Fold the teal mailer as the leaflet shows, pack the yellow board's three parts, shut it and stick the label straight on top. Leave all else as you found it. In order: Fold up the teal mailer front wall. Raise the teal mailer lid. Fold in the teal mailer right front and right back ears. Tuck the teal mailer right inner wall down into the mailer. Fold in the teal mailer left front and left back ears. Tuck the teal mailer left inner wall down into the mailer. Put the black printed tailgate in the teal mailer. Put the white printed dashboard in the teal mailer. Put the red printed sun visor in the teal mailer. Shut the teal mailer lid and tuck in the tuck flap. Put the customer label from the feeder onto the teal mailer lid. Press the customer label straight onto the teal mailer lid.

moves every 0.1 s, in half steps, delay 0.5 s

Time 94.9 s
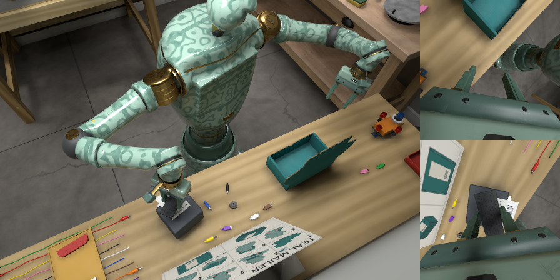C557 R468723339493598483407500538043e404676362 L614717435470594484417483552060e623698508

R606504551502472499500
R606504551502472499500
R607506551502472499500
R607504551499472498500
R606506551499474498500
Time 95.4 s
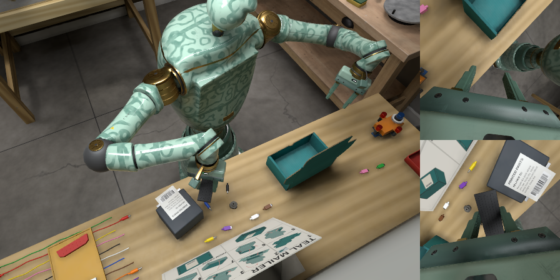C557 R495723352497598482401500514043e428668349 L614717435470594484417483552060e623698508

R606506551501474497500
R607506549501472497500
R607504549501472497500e607520524
R607504551500472500500
R606506551500474500500
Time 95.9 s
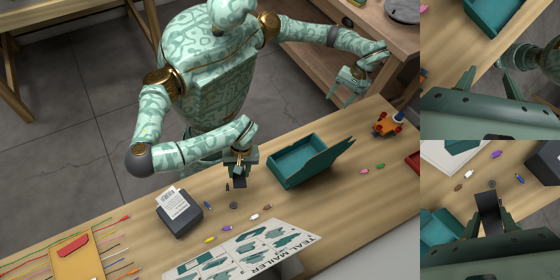C557 R523725364501598482401499490043e459665346 L614717435470594484417483552060e623698508

R606506551499474498500
R604510548501474497500
R599522537501480497500
R587542526499486498500e568550547
R566560514
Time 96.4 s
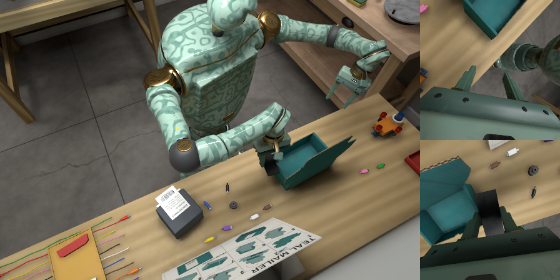C557 R550726376505599484406499467043e486668353 L614717435470594484417483552060e623698508

R542572505
R521580499
R508580499
R503566497
R501546497
